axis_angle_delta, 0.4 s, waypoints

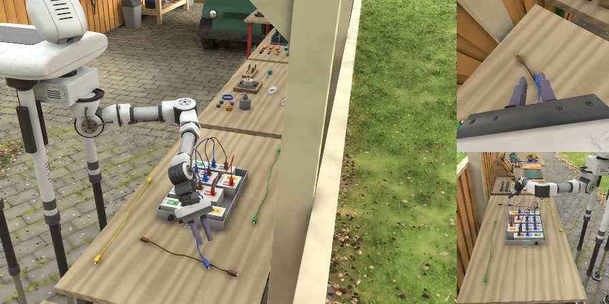R 788 -271 97, 50 -39 -78, -62 -78 -1, 26. Base. Camera 1152 -1315 1026, -24 84 -48, 96 28 2

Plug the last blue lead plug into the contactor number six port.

position: 0.8 -1.8 -4.7; rotation: -0.52 -0.59 -0.62 5.1
base: 0.0 0.0 0.0
